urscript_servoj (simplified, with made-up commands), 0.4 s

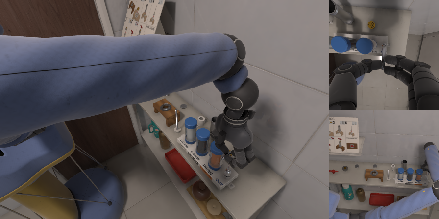R joints 1 125 -14 100 -65 31 -157, 561 -784 224, 9 -1 -100, -16 -99 -1, 2, tips 0 -15 159, 15 10 160, -15 10 161. Torso joints 546. Base. Camera 227 -919 716, 45 62 -65, 76 -65 -9
servoj([0.0201, 2.1852, -0.2420, 1.7441, -1.1330, 0.5337, -2.7410])
rq_move(251)
set_thumb([0.000, -0.015, 0.159])
set_index([0.015, 0.010, 0.160])
set_middle([-0.015, 0.010, 0.161])
set_torso([0.546])
set_base([0.000, 0.000, 0.0000])

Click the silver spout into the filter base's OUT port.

servoj([0.0151, 2.1725, -0.2480, 1.7481, -1.1233, 0.5187, -2.7372])
rq_move(255)
set_thumb([0.000, 0.008, 0.142])
set_index([0.015, -0.009, 0.149])
set_middle([-0.015, -0.010, 0.148])
set_base([0.000, 0.000, 0.0003])
